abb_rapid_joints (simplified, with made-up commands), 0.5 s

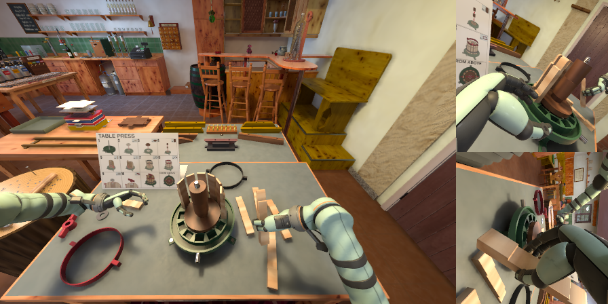R joints 11 21 -7 128 91 -102 -46, 377 -118 136, 54 20 -82, -23 97 8, 25, tips 13 20 104, 20 58 105, 5 58 105. L joints 72 67 -123 62 2 99 90, 427 321 141, -48 -85 -22, -87 49 1, 42, tips 13 -12 104, 20 -66 105, 5 -67 106. Torso joints 249. Base. Head 0 32. Camera 123 1 631, 79 0 -62, 0 -100 0
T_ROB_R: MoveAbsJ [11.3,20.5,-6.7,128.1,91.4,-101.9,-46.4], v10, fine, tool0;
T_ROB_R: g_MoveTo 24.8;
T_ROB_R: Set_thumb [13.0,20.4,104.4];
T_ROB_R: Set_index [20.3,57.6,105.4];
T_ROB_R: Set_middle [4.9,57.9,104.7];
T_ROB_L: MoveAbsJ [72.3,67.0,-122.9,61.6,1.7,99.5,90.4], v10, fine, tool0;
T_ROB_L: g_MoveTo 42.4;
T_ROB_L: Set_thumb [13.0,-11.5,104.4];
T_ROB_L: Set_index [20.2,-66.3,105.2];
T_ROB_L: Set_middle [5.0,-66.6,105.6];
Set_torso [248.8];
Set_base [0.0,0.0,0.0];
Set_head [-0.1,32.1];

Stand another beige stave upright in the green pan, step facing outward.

T_ROB_R: MoveAbsJ [7.0,12.1,-21.6,132.2,69.8,-80.1,-68.2], v300, fine, tool0;
T_ROB_R: g_MoveTo 10.3;
T_ROB_R: Set_thumb [14.5,41.9,97.4];
T_ROB_R: Set_index [18.8,45.7,102.3];
T_ROB_R: Set_middle [4.6,48.9,101.6];
T_ROB_L: g_MoveTo 42.7;
T_ROB_L: Set_thumb [13.1,-11.6,104.4];
T_ROB_L: Set_index [20.2,-66.6,105.2];
T_ROB_L: Set_middle [4.9,-66.6,105.6];
Set_head [-0.3,32.1];
